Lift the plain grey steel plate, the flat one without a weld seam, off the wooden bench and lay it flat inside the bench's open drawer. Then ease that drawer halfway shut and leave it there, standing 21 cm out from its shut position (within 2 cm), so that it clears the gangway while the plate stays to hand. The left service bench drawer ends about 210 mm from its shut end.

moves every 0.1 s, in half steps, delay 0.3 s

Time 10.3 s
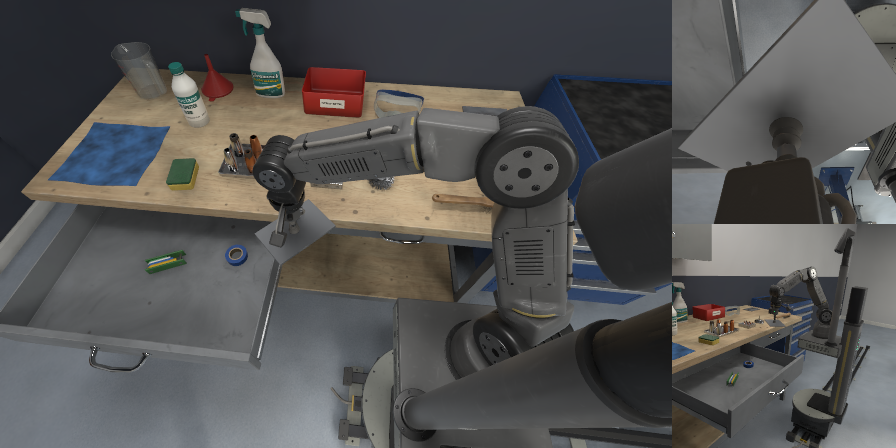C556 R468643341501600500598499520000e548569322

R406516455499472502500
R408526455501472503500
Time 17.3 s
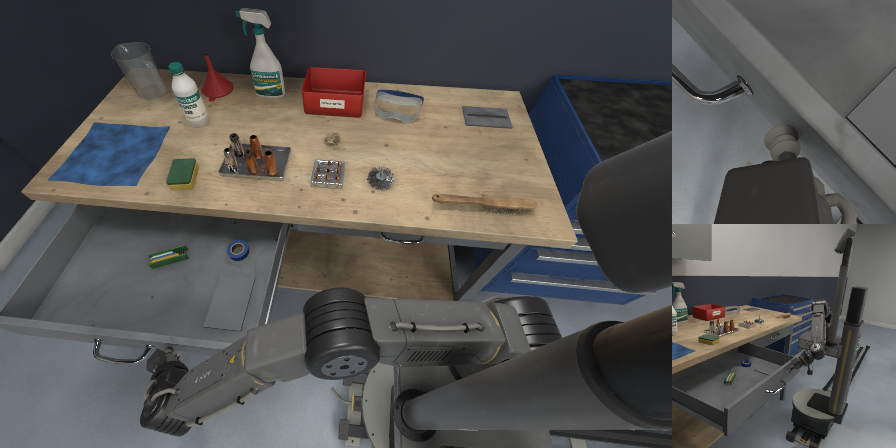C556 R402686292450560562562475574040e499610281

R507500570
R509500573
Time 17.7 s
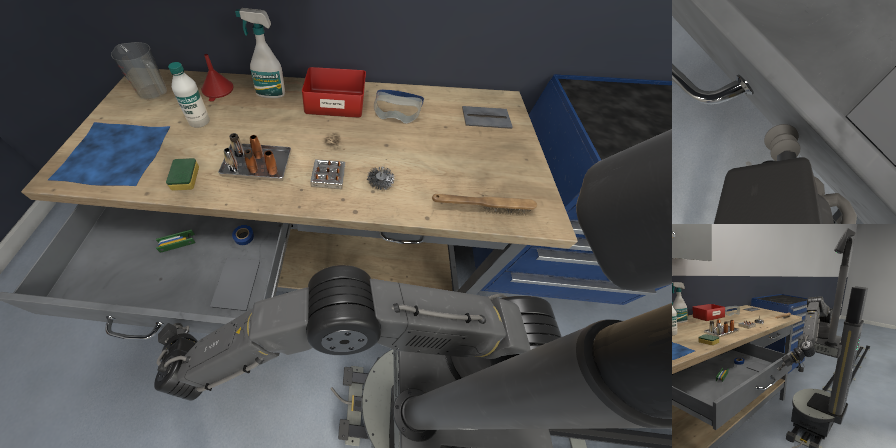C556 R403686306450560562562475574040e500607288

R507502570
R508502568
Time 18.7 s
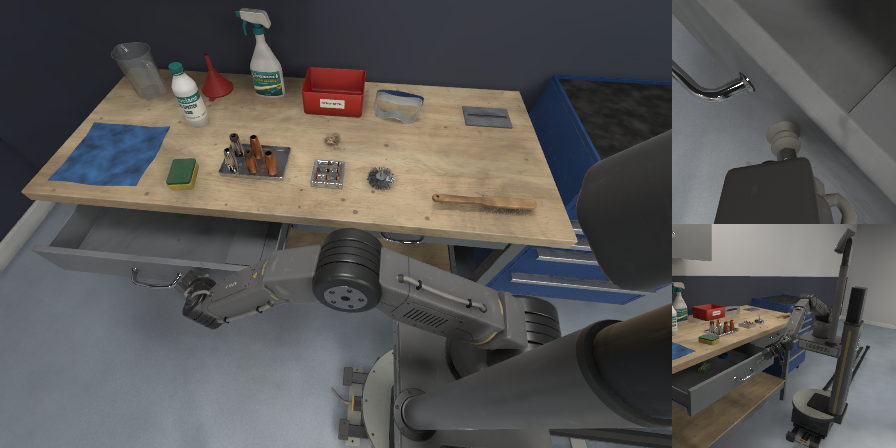C556 R406686335450560562562475574040e502605301

hold
R501498492
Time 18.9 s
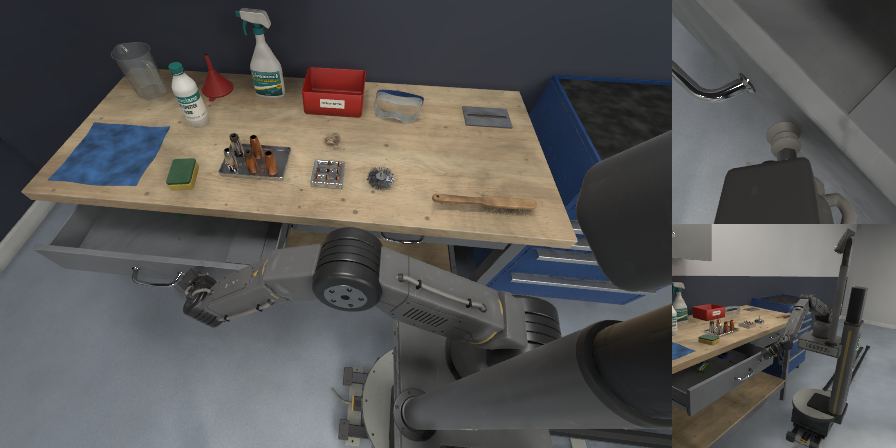C556 R406686336450560562562475574040e502605301

R500496477
R498490451
R501482430
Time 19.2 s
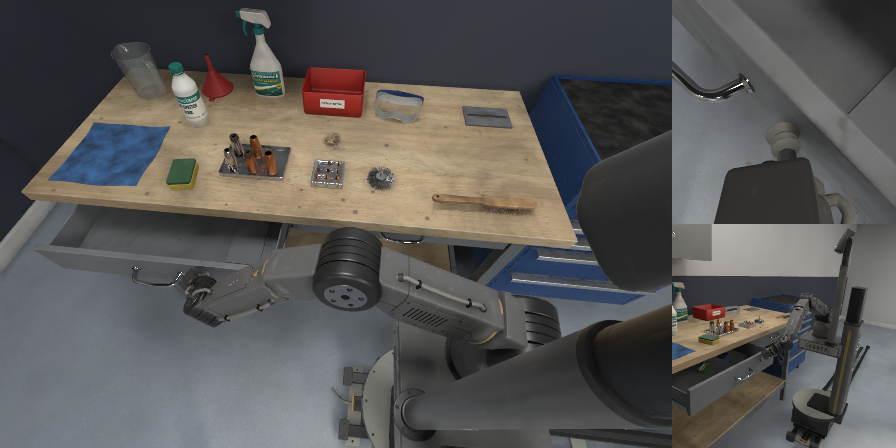C556 R406686335450560562562475574040e502605301

R502468416
R502452414
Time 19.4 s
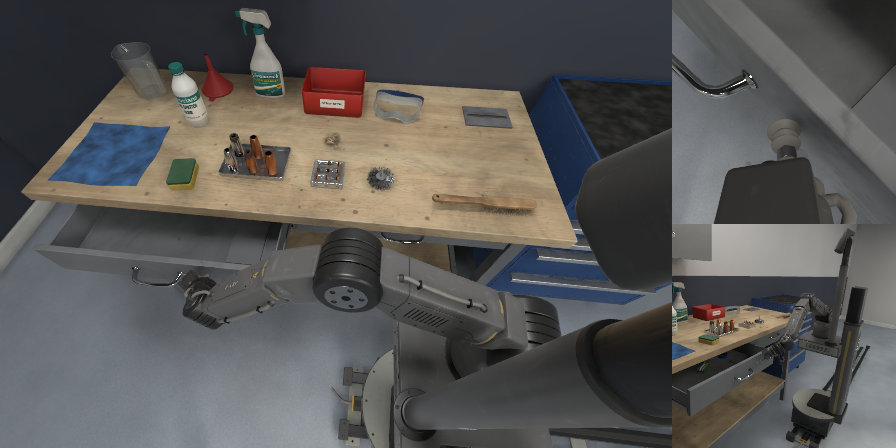C556 R406685332450560562562475574040e502604298

R503448423
R503452437
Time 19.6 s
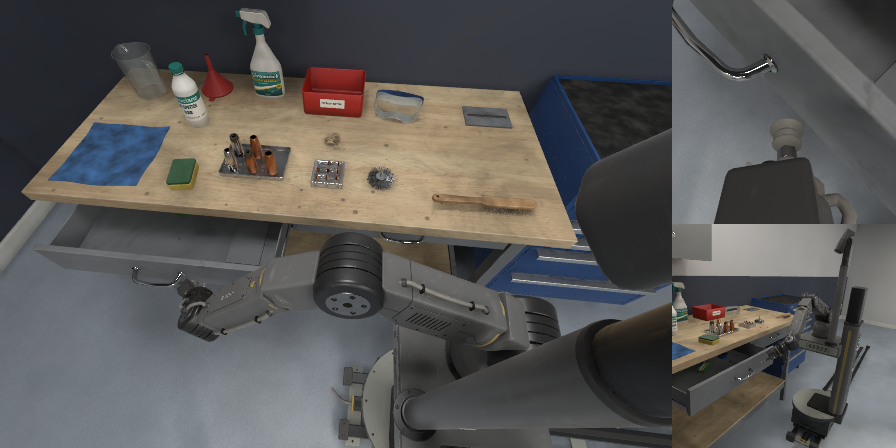C556 R407683326450560562562475574040e503603296

R500466456
R501480473
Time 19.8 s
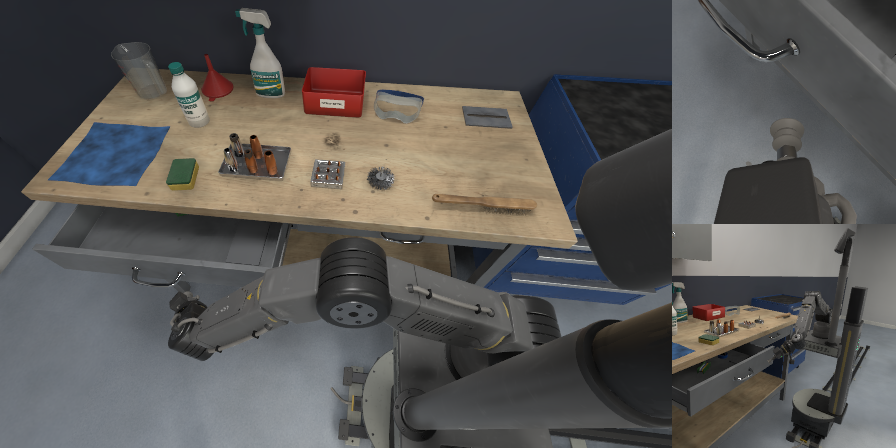C556 R407677314450560562562475574040e505598291

hold
R499498497
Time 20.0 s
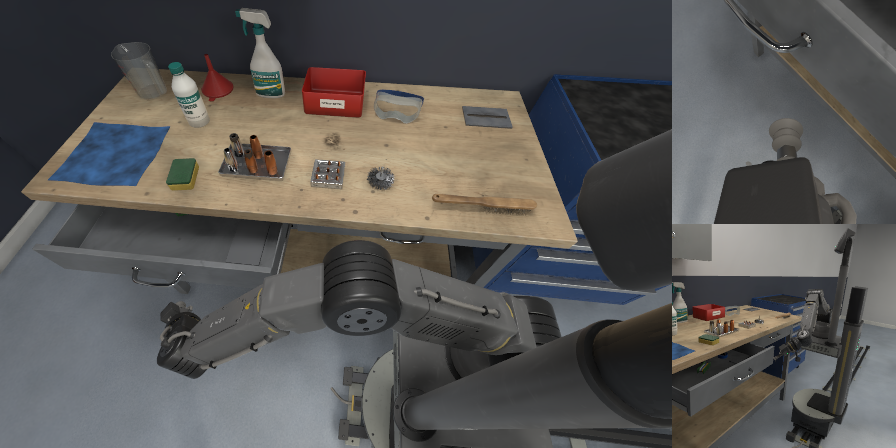C556 R407672307450560562562475574040e505596289

hold
hold
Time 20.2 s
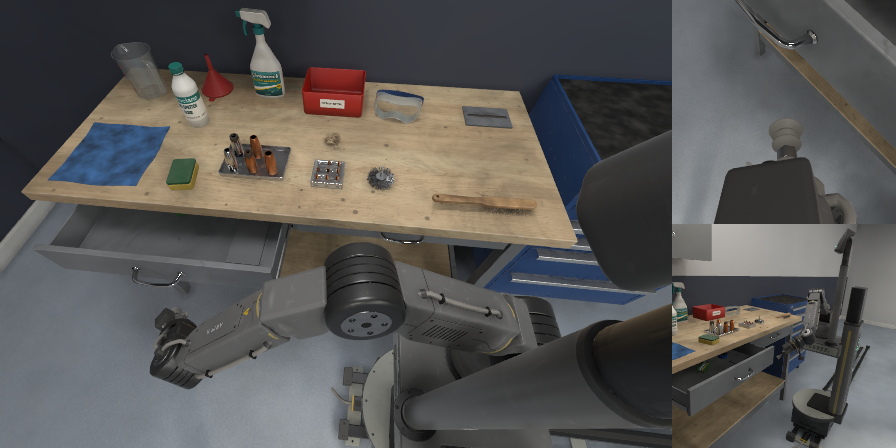C556 R407670305450560562562475574040e506595288

hold
hold
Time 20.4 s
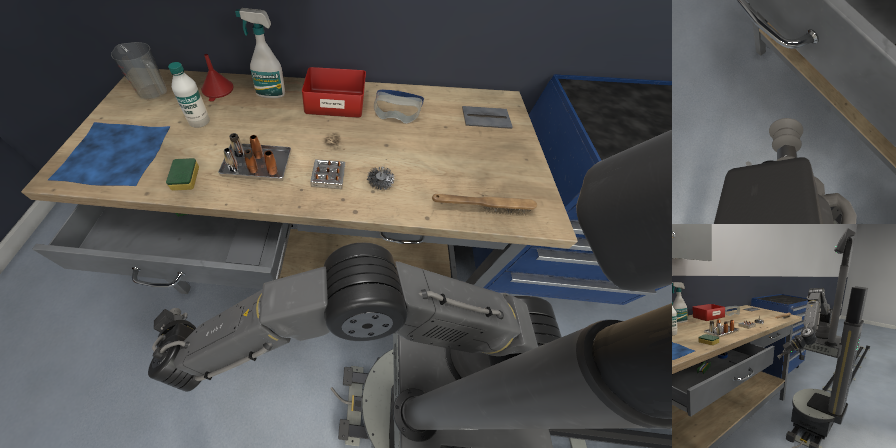C556 R407670305450560562562475574040e506595288

hold
hold
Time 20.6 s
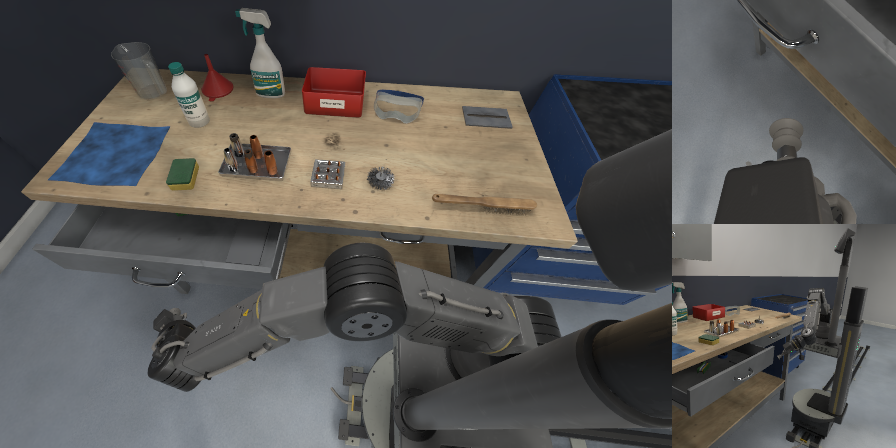C556 R407670305450560562562475574040e506595288

hold
hold
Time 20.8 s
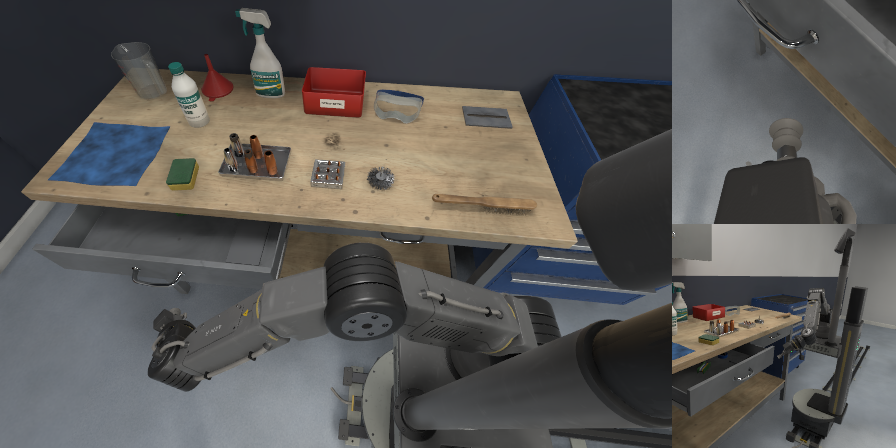C556 R407670305450560562562475574040e506595288

hold
hold
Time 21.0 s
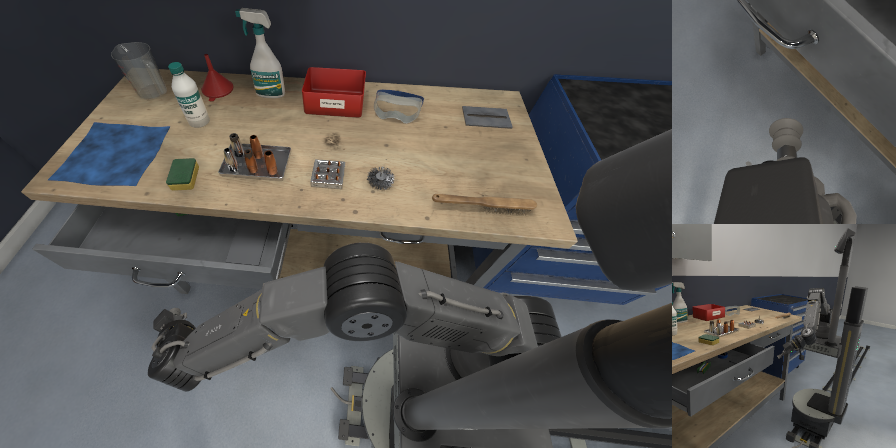C556 R407670305450560562562475574040e506595288

hold
hold
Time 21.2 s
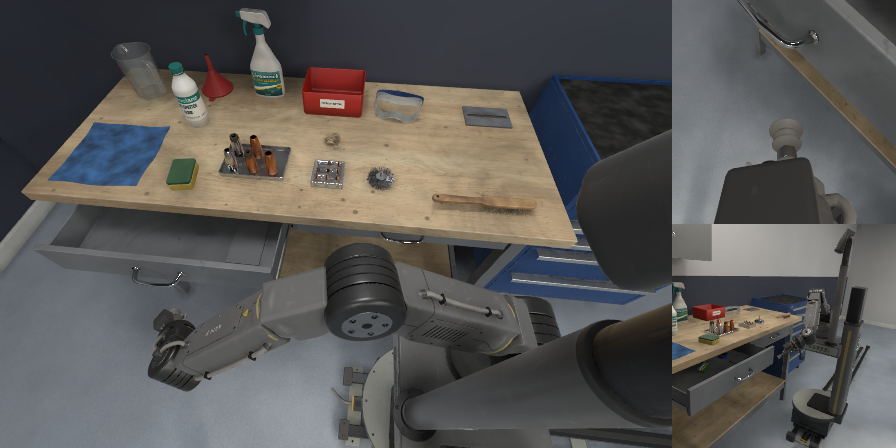C556 R407670305450560562562475574040e506595288

done
